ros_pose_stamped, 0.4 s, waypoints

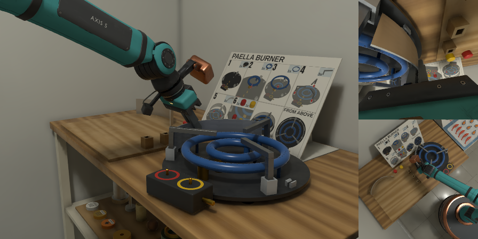R 737 277 81, 56 12 -82, -21 98 0, 3. Camera 349 -535 327, 37 89 -25, 92 -39 0
pose: {position: {x: 0.7371, y: 0.2767, z: 0.0813}, orientation: {x: -0.102, y: 0.948, z: 0.034, w: 0.298}}
gripper: {position: 0.0033}

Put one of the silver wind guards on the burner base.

pose: {position: {x: 0.7376, y: 0.2767, z: 0.0697}, orientation: {x: -0.104, y: 0.948, z: 0.027, w: 0.298}}
gripper: {position: 0.0000}
